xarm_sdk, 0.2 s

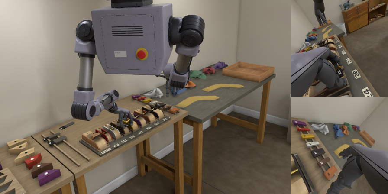R 628 -9 1017, -6 4 -100, 99 -11 -6, 96, tips 15 -12 123, 26 105 124, 5 106 125, -16 106 122, -40 102 103. L 292 198 926, -12 -20 -97, -87 50 1, 39, tips 15 -20 124, 23 -73 125, 5 -75 125, -11 -40 62, -27 -38 56. Base. Camera -1018 -349 1698, 88 28 -39, 28 -96 -6
right.set_servo_cartesian([627.6, -9.0, 1017.2, -176.5, -2.2, 83.8])
right.set_gripper_position(850)
right.move_thumb(15.0, -12.0, 123.1)
right.move_index(25.9, 105.4, 124.4)
right.move_middle(5.0, 106.3, 125.3)
right.move_ring(-16.1, 106.2, 121.7)
right.move_little(-39.7, 102.0, 103.2)
left.set_servo_cartesian([292.3, 198.2, 926.0, 179.5, -13.4, -119.8])
left.set_gripper_position(346)
left.move_thumb(14.8, -20.0, 124.4)
left.move_index(22.8, -72.7, 125.0)
left.move_middle(5.0, -75.5, 125.4)
left.move_ring(-11.4, -40.4, 62.2)
left.move_little(-27.2, -37.9, 56.1)
base.move(0.0, 0.0, 0.0)

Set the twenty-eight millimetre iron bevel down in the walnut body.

left.set_servo_cartesian([296.2, 206.3, 924.0, 179.6, -13.4, -119.3])
left.set_gripper_position(353)
left.move_thumb(14.8, -19.7, 124.5)
left.move_index(23.0, -73.7, 124.9)
left.move_middle(5.0, -75.1, 125.4)
left.move_ring(-11.4, -40.4, 65.2)
left.move_little(-27.2, -37.9, 59.1)
base.move(0.1, 0.0, 0.0)
